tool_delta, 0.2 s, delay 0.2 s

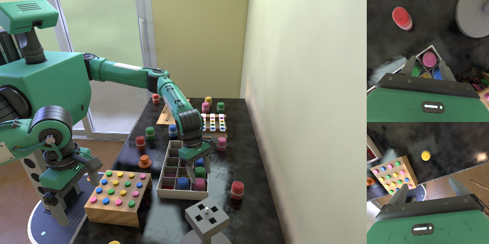R -268 444 388, 0 100 0, -28 0 -96, 110. L 40 595 620, 18 96 -21, -77 0 -63, 63. Base. Camera 684, -2 51 86, 100 4 0

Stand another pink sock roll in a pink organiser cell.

R500500500500500500500 L475438477499492500500 B500500500
